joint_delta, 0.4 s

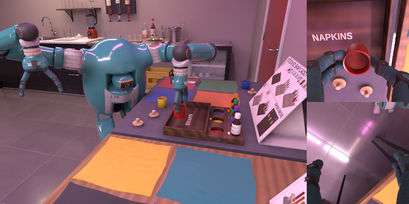R joints 127 119 -74 128 118 -103 -50, 328 -380 192, 0 0 -100, 0 100 0, 126, tips 0 -75 146, 12 74 147, -12 74 147. L joints 110 61 -65 96 -84 98 16, 535 157 100, 0 0 -100, 71 -71 0, 43, tips 0 30 145, 12 -30 146, -12 -30 147. Torso joints 376. Base. Camera 1298 -259 485, -86 33 -38, 37 93 -2

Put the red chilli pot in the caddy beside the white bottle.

L494504496392479501385486t500488497i500510498m500511498
